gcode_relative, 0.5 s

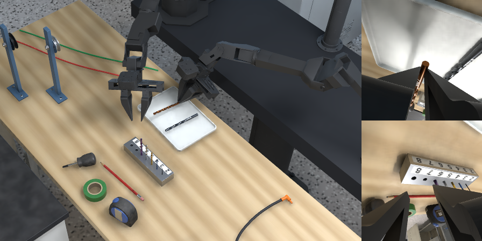R 556 -97 93, 38 44 -81, -63 77 12, 26. L 394 -91 55, 57 -19 -80, 9 98 -16, 6. Camera 1212 763 1383, -44 -46 -77, -75 66 3

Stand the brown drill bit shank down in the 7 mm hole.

T1 G91 G1 X-34.4 Y-5.0 Z4.8 A0.5 B18.9 C0.1 S25.5
T2 G91 G1 X31.1 Y1.0 Z13.5 A1.2 B-19.6 C0.6 S1.1
